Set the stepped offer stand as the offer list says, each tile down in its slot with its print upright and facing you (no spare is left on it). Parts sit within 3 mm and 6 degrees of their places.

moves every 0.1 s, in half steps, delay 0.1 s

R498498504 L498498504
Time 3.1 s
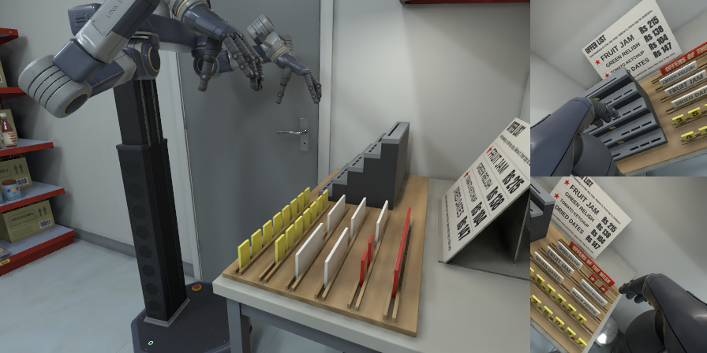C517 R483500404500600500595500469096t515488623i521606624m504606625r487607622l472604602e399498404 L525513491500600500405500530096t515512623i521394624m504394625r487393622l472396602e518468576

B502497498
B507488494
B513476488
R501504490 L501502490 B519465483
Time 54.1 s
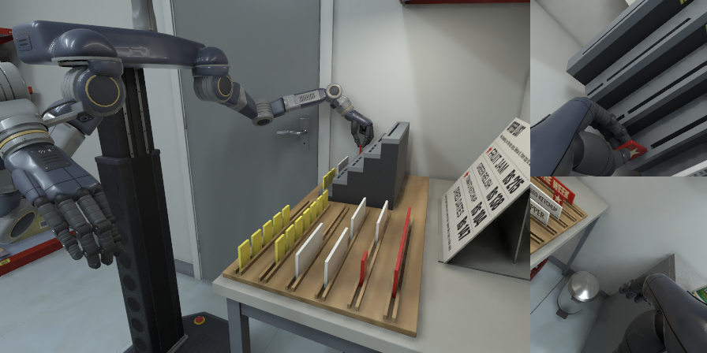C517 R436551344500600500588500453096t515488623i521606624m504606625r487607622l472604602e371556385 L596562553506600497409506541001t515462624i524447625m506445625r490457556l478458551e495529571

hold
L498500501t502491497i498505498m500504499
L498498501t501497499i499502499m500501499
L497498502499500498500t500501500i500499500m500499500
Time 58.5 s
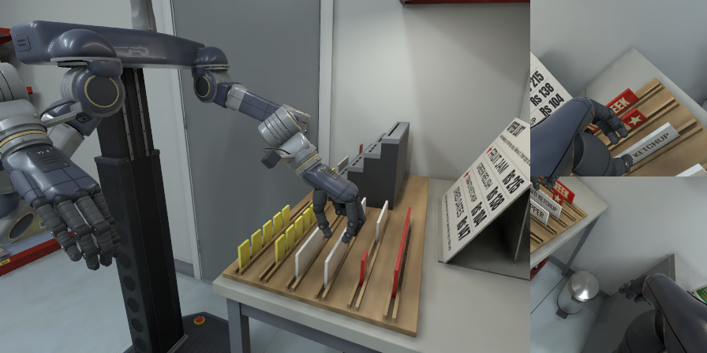C517 R436551344500600500588500453096t515488623i521606624m504606625r487607622l472604602e371556385 L534572385506600497412507547021t514471625i524435625m506436625r490460566l479461560e519529478

hold
L504514502500500500500t501495500i500505500m501504500
L508528505t501494500m501505500
L505528504i500506500m500505500
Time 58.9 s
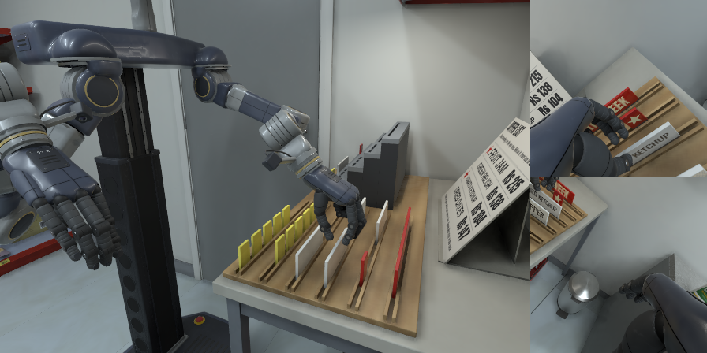C517 R436551344500600500588500453096t515488623i521606624m504606625r487607622l472604602e371556385 L535574385506600496412507547016t515469625i524438626m506438625r490460566l479461560e518530478

L502520503t500495500i500506500m500505500
L499510503t500495500i500506500m500505500
Lt500495500i499506500m500505500
Lt500500499i499503500m500505500
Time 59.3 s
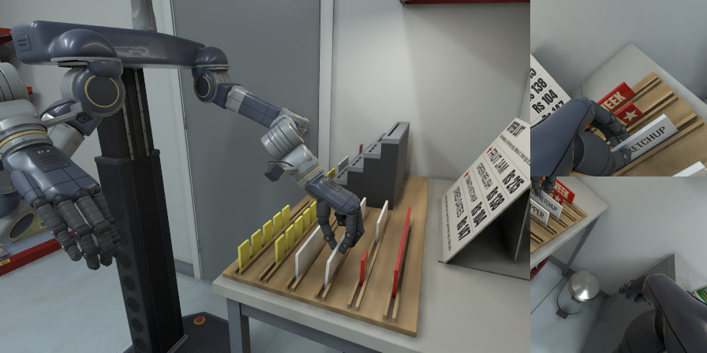C517 R436551344500600500588500453096t515488623i521606624m504606625r487607622l472604602e371556385 L535578385506600496412507547004t515463625i524444626m507444626r490460566l479461560e518532479

Lt500496499i499503499m500501499
Lt501491497i499504498m500502498r500500499l500500499
Lt501486496i499505498m499503498r500500497l500500497
L499494503m499505498l501500497
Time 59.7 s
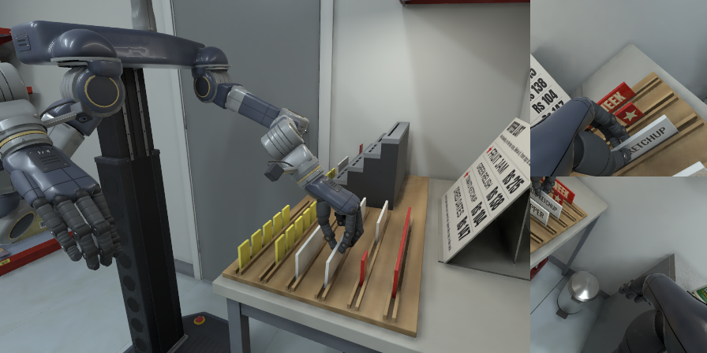C517 R436551344500600500588500453096t515488623i521606624m504606625r487607622l472604602e371556385 L535578385506600496412507547002t515463625i524446626m507445625r490460565l479461559e518532479

L498472504t501487496i499506498r500500497
L499448506t501488496r500500497l501499498e511474498
L500430514i498507497l500500498e517468504
L501424528r500500497l500500498e520470513
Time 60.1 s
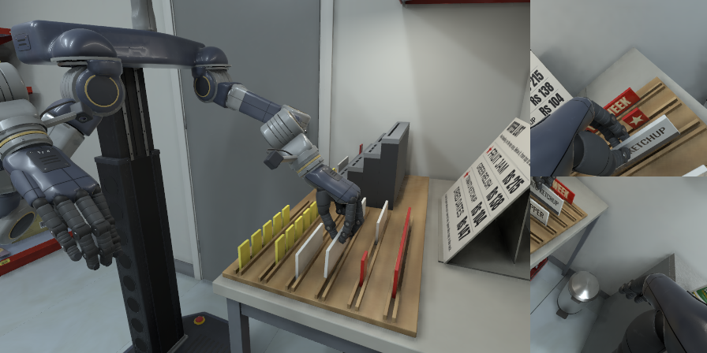C517 R436551344500600500588500453096t515488623i521606624m504606625r487607622l472604602e371556385 L535571386506600496412507547002t515462624i524445626m506445625r490460561l479460556e519529479

L502436556m500506497l500500498e525486539
L502452582501500497500r500499497l500499498e528498563
L502470600500500496500e525508581
L503484609i499506498r500499498l500499498e520514592
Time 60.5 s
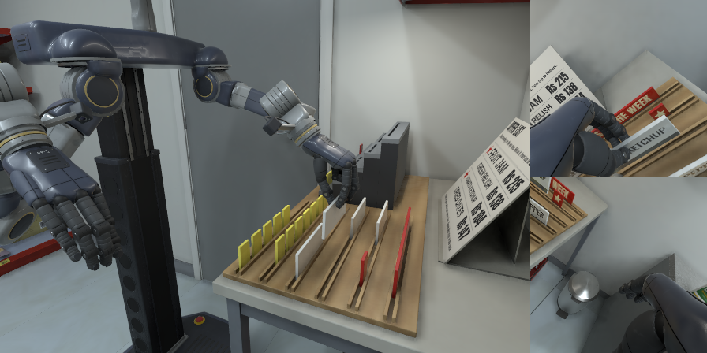C517 R436551344500600500588500453096t515488623i521606624m504606625r487607622l472604602e371556385 L536558399508600496412509547001t515462624i523446626m506445625r490459558l478459553e524526487

L501490610499500498500e511518597
L501492610501500497500e504518597
L503490609501500497500r500499499l500499499e496518599
L504490611501500497500e490516603
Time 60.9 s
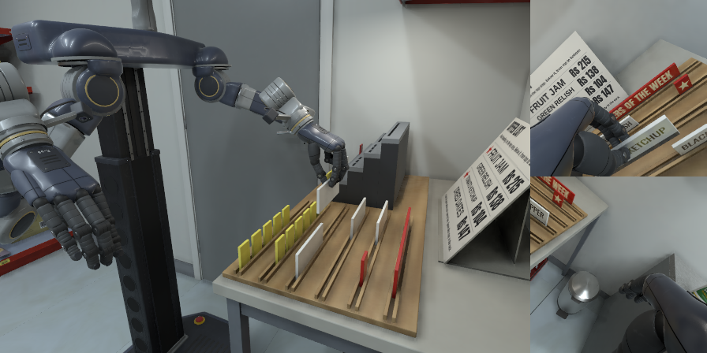C517 R436551344500600500588500453096t515488623i521606624m504606625r487607622l472604602e371556385 L537556423511599495413512547001t515462624i524445626m507445625r490459557l478459551e527529509

L507492612e482512606
L511492611501500497500r499499499e469512609
L519494609e459510611
L527494606501500497500e448508609
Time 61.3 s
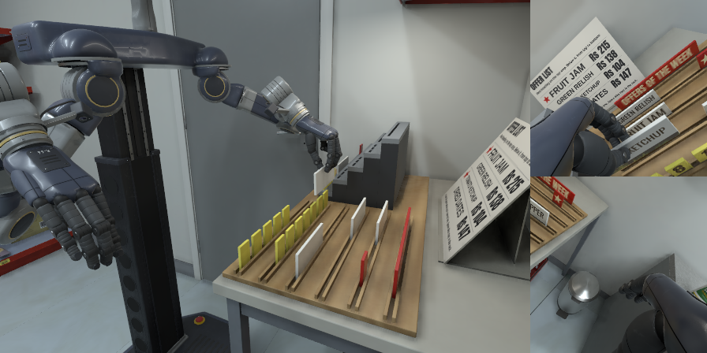C517 R436551344500600500588500453096t515488623i521606624m504606625r487607622l472604602e371556385 L539554446513599495413514547001t515462624i524445626m507445625r490458556l478458551e523533532

L532496603501500497500e437508603
L536496602501500497500e429506597
L541496599501500497500e425504587
L545496597e425500576
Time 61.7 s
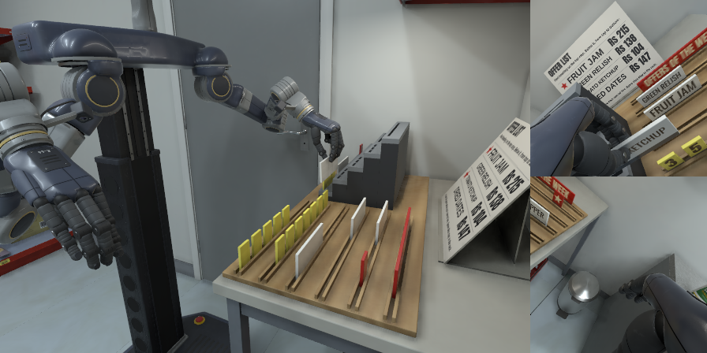C517 R436551344500600500588500453096t515488623i521606624m504606625r487607622l472604602e371556385 L547553469516599495413516547001t515462624i524445626m507445625r490457555l478458551e509534555

L549498597498500497500e424498562
L552498597500500496500e429498552
L551498596500500496500e437496539
L553498595e448492533
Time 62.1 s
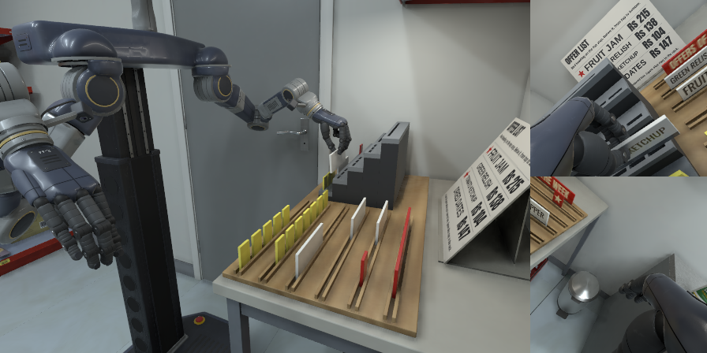C517 R436551344500600500588500453096t515488623i521606624m504606625r487607622l472604602e371556385 L558553490518598494414519548001t515462624i524445626m507445625r490457555l478458551e493534570

L554500593500500496500e457492525
L554500593e463494521
L553500595500498496500e472492515
L551500593500498496500
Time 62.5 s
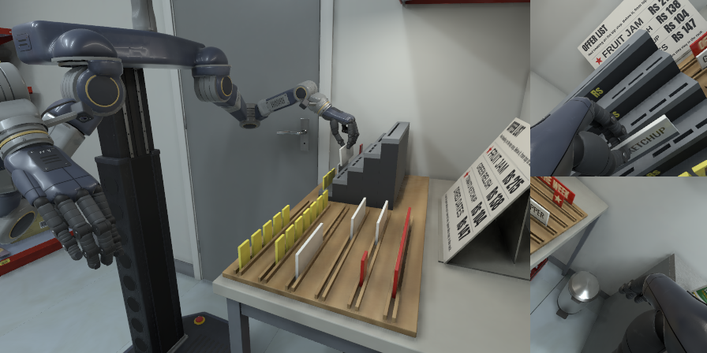C517 R436551344500600500588500453096t515488623i521606624m504606625r487607622l472604602e371556385 L570553511520598493414521547001t515462624i524445626m507445625r490457555l478458551e483533575

L549502589500500496500
L544506581500500496500
L532514558500500496500
L518518536
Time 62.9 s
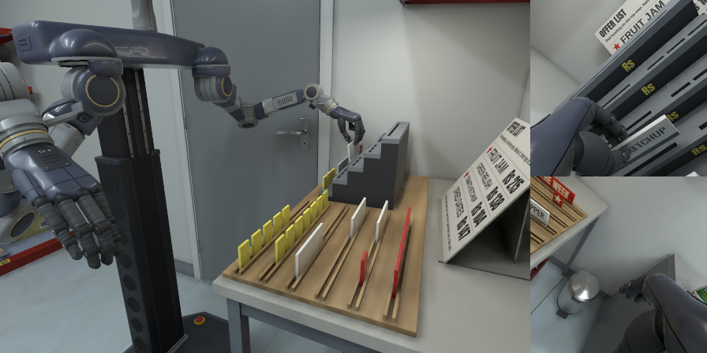C517 R436551344500600500588500453096t515488623i521606624m504606625r487607622l472604602e371556385 L581554529523597493415524547001t515462624i524445626m507445625r490457555l478458551e480532577

L506512517501500497500
hold
hold
hold
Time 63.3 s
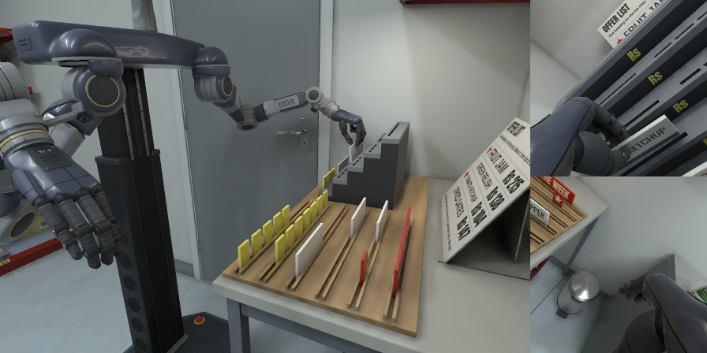C517 R436551344500600500588500453096t515488623i521606624m504606625r487607622l472604602e371556385 L583556532524597493415525547001t515462624i524445626m507445625r490457555l478458551e479534576

hold
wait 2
L496498498
hold
hold
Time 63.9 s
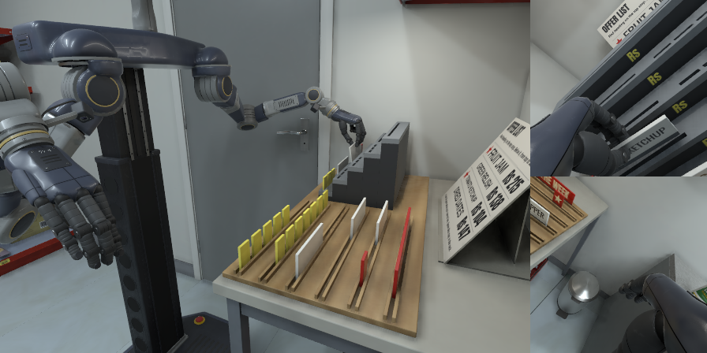C517 R436551344500600500588500453096t515488623i521606624m504606625r487607622l472604602e371556385 L582556532524597493415525547001t515462624i524445626m507445625r490457555l478458551e479534576

hold
L497500499499500498500
L496504500500498496500e487506501
L494506502498496494500e487506501
L496504500
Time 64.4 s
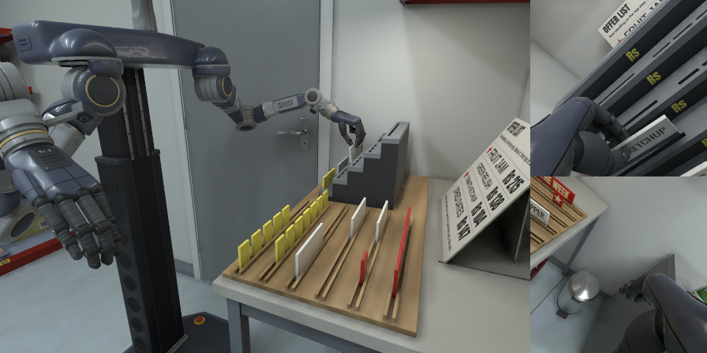C517 R436551344500600500588500453096t515488623i521606624m504606625r487607622l472604602e371556385 L582557532526596493415527546001t515462624i524445626m507445625r490457555l478458551e478535576

L496504500
L497506499
L496508500
L492506503
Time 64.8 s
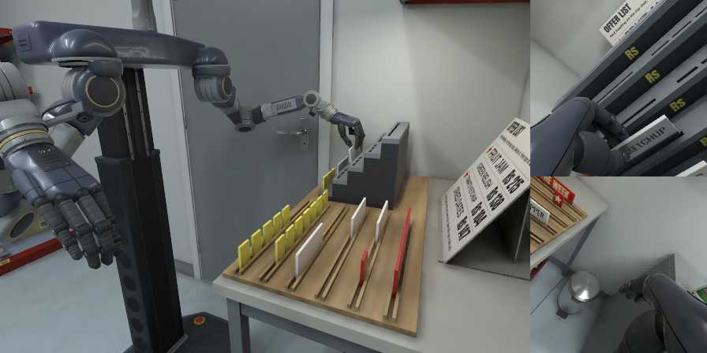C517 R436551344500600500588500453096t515488623i521606624m504606625r487607622l472604602e371556385 L582559532527596492415528545001t515462624i524445626m507445625r490457555l478458551e477536576

L493502500502500503500
L498500494505500508500
L504502491506500513500
L506504494504500514500
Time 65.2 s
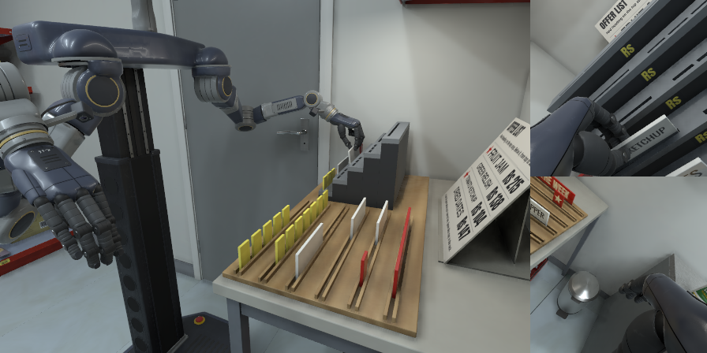C517 R436551344500600500588500453096t515488623i521606624m504606625r487607622l472604602e371556385 L581560531523597494414523546002t515462624i524445626m507445625r490457555l478458551e478535576

L508504497502500515500
L507504500501498513500
L506506501500498512500
L503506501498500508500
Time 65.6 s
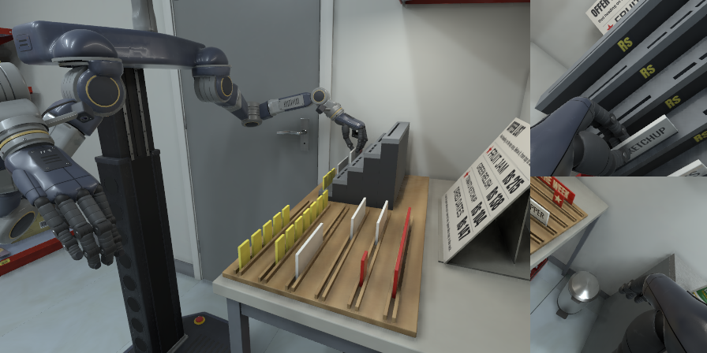C517 R436551344500600500588500453096t515488623i521606624m504606625r487607622l472604602e371556385 L583561530513599496412513546002t515462624i524445626m507445625r490457555l478458551e484531576

L501506502
L498506501
hold
hold
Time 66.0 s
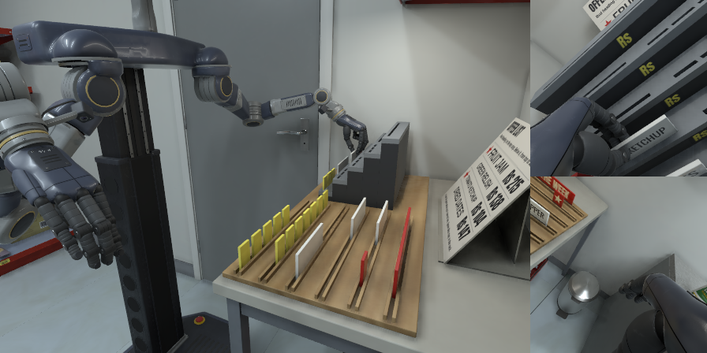C517 R436551344500600500588500453096t515488623i521606624m504606625r487607622l472604602e371556385 L583563531510599495412511546001t515462624i524445626m507445625r490457555l478458551e486531575

L498500501t501494498i500503499m500503498
Lt501500500i500501500m500501500
L498498501t500501500i500498500m500498500
L497496502498500497500t500502500i500497500m500497500
L497496502496500493500t500503500i500496500m500496500
L496492500496500493500t500507500i500492500m500493500r500501502l500501501
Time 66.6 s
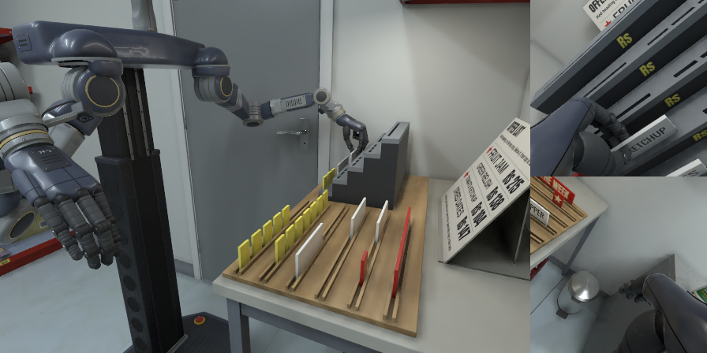C517 R436551344500600500588500453096t515488623i521606624m504606625r487607622l472604602e371556385 L583563531511599495412512546006t515464625i524443626m507443625r490457555l478458551e485531575

L492476495m500493500r500502506l501502505
L489460486r500501504l500501503e503480508
L478460462r500500503l501501505e504480507
L464470435r500501505l500500503e505486504
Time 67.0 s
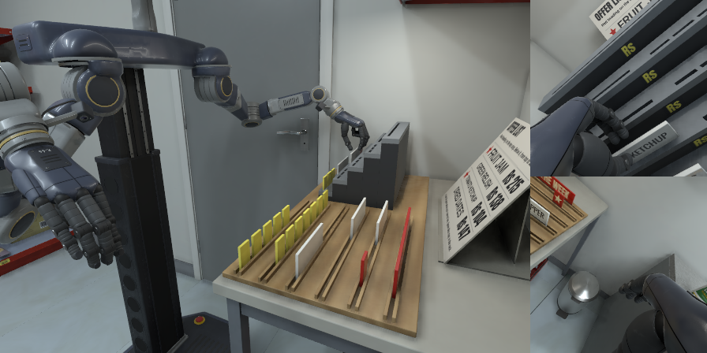C517 R436551344500600500588500453096t515488623i521606624m504606625r487607622l472604602e371556385 L582558529514599493412515545020t515470625i524436626m507436625r490459560l478459554e484530576

L451484415501500502500r500501505l500500502e507494500
L444494408l500500502e513500494
L445498405501502502500r500500502e521504489
L445500405e530504484
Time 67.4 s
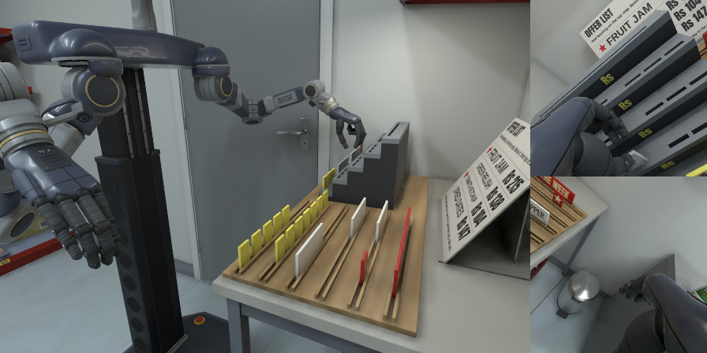C517 R436551344500600500588500453096t515488623i521606624m504606625r487607622l472604602e371556385 L573554512513599494412515545021t515471625i524436626m507435625r490460565l478460558e486529576

L445500405499500503500l501501501e538504478
L445500405499500503500e547504470
L445500405e553504464
L445502405501502502500e561502454
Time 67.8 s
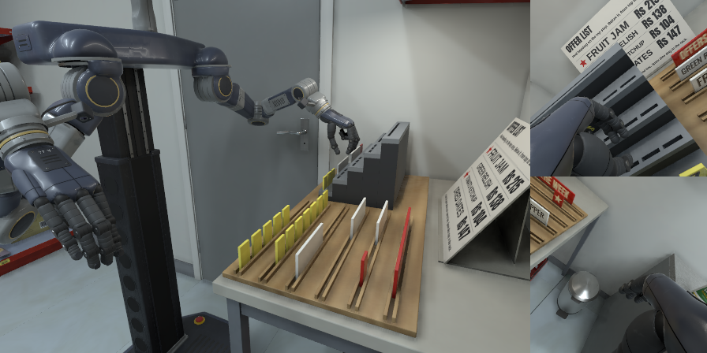C517 R436551344500600500588500453096t515488623i521606624m504606625r487607622l472604602e371556385 L561554491512599494412513546021t515471625i524436626m507435625r490460566l479461559e494530571

L445506405e565504445
L445510405499500503500e565506435
L446514407499500503500e565508426
L446518407501502502500e561510417
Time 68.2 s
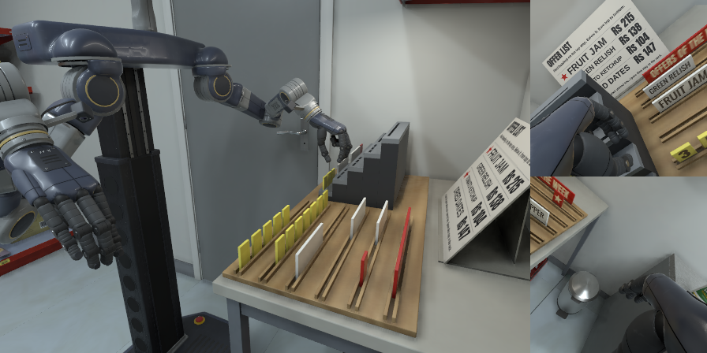C517 R436551344500600500588500453096t515488623i521606624m504606625r487607622l472604602e371556385 L549556470510599495412512546021t515471625i524436626m507435625r490460566l479461559e507531560

L447522408501500502500e556510408
L447526408501500502500e547512402
L445528409501502502500e538514398
L446530411e529514399
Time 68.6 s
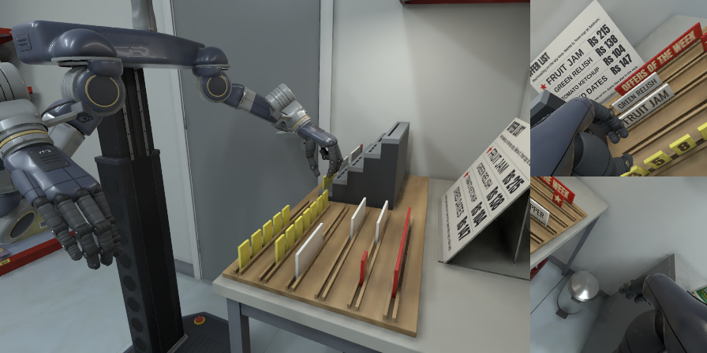C517 R436551344500600500588500453096t515488623i521606624m504606625r487607622l472604602e371556385 L538561449509600495412510547021t515471625i524436626m507435625r490460566l479461559e520533540

L452532417499500503500e517514404
L456534426e507512413
L467532448501500502500
L481528470
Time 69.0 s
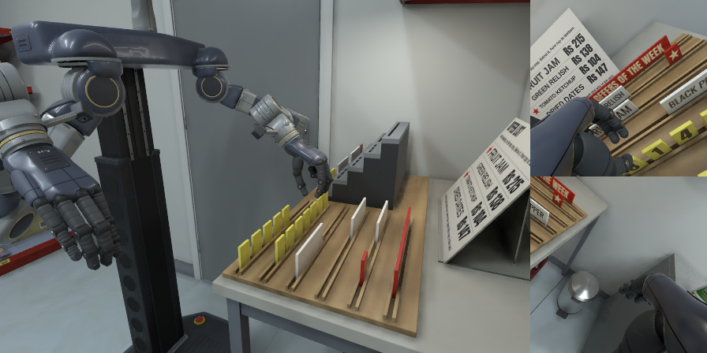C517 R436551344500600500588500453096t515488623i521606624m504606625r487607622l472604602e371556385 L527568431507600496412508547021t515471625i524436626m507435625r490460566l479461559e524536519

L493516488
L497504499498502501500
hold
hold
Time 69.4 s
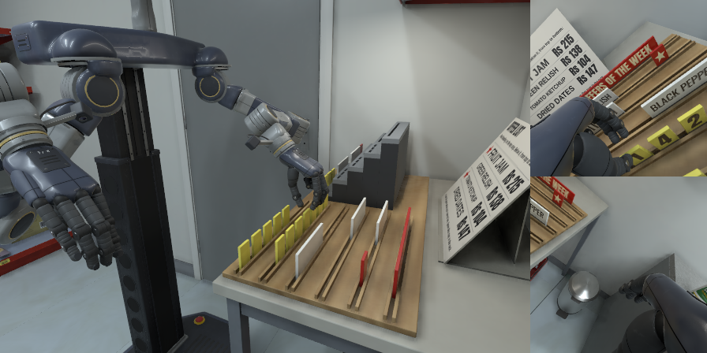C517 R436551344500600500588500453096t515488623i521606624m504606625r487607622l472604602e371556385 L525572426506600497412507547021t515471625i524436626m507435625r490460566l479461559e523538514

hold
L498500501
L499508503t500494500i500507500m500505500
L500522504
L502528503t500494500i500507500m500505500
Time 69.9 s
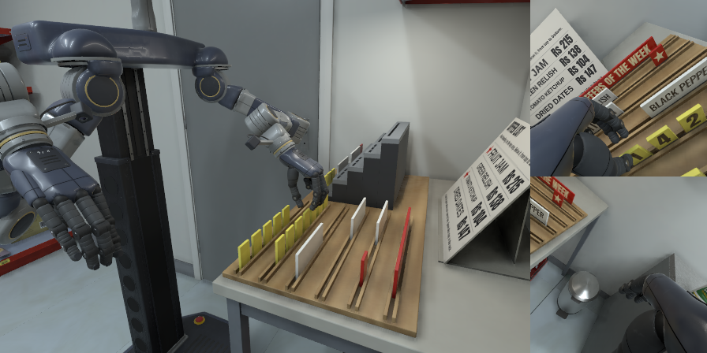C517 R436551344500600500588500453096t515488623i521606624m504606625r487607622l472604602e371556385 L524573426506600496412507548018t515470625i524437626m507436625r490460566l479461559e523538514

L501524502t500494500i499507500m500505500
L499516503t500495500i500507500m500505500
Li500505499m500505500
Lt500500499i499502498m500506500
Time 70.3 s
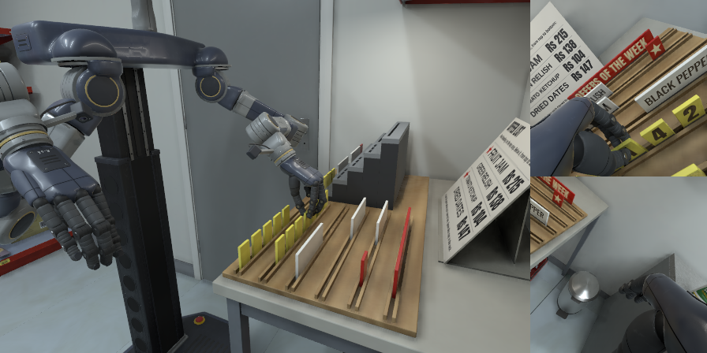C517 R436551344500600500588500453096t515488623i521606624m504606625r487607622l472604602e371556385 L525578426506600496412507548004t515463625i524445627m507443625r490460566l479461559e521540516

Lt500494498i499506498m499501499
Lt501488497i499507498m499501499r500499499l500500499
Lt501484496i498508498m499502498r500500497l500500497
Lt501484495i497510497m500505498l501500497
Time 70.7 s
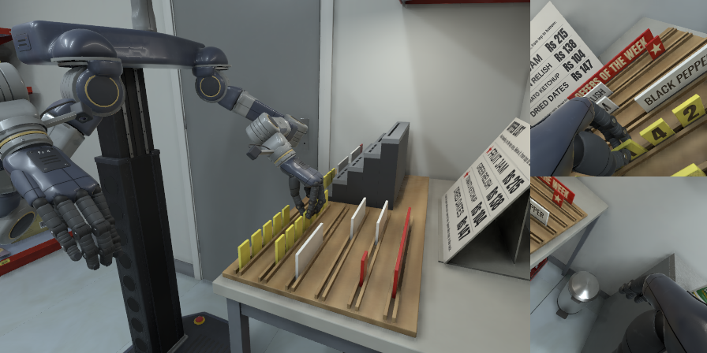C517 R436551344500600500588500453096t515488623i521606624m504606625r487607622l472604602e371556385 L525578426506600496412507548002t515463625i525447627m506445625r490460566l479461559e521541516

L499488503m500505497r500500497
L499464503r500500497l501499498e512482493
L499436503r500500497l501499498e518470487
L499416503e519462481
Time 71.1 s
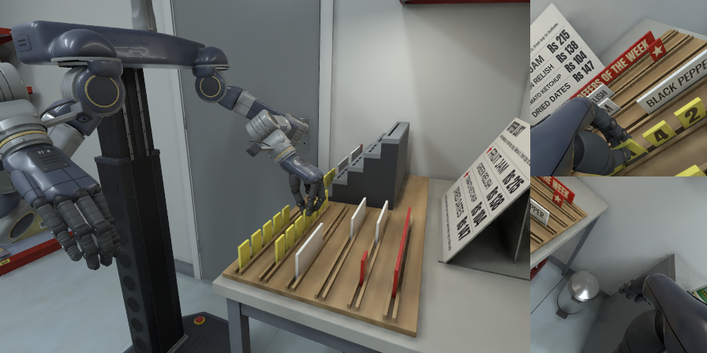C517 R436551344500600500588500453096t515488623i521606624m504606625r487607622l472604602e371556385 L525575426506600496412507548001t515462625i525447626m506445625r490460562l479460556e522539515

L503416512t503485495m499506497r500500497l500500498e518464491
L512428526e515470509
L525448548r500499497l500500498e507480541
L540468571e495492574
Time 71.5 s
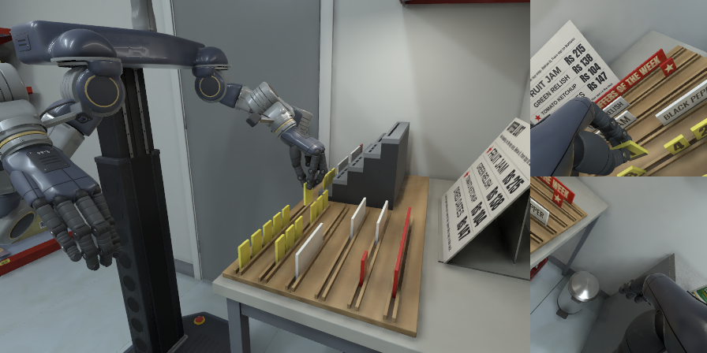C517 R436551344500600500588500453096t515488623i521606624m504606625r487607622l472604602e371556385 L526558429506600496412507548001t514462625i525448626m506444625r490460559l479460553e526532514

L548484588e483502596
L549494592r500499499l500499499e471510604
L550500591e461508600
L550502591e454508595
